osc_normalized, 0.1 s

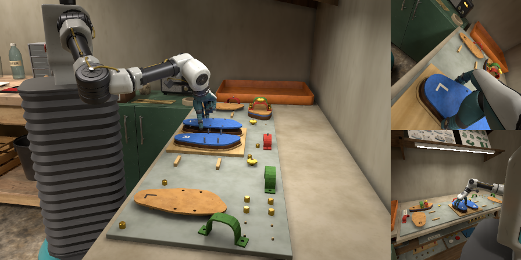R 430 -399 64, 10 -4 -99, 48 88 1, 86, tips 15 -1 125, 23 98 126, 6 101 125, -10 43 56, -22 42 51. Base. Camera 34 -1477 429, 30 89 -33, 95 -32 -1

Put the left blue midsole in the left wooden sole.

[-0.002, 0.001, -0.012, 0.000, 0.000, 0.000, -0.48, 0.000, 0.000, 0.000, 0.000, 0.000, 0.000, 0.000, 0.000, 0.000, 0.000, 0.000, 0.000, 0.000, 0.000, 0.000, 0.000, 0.000, 0.000]
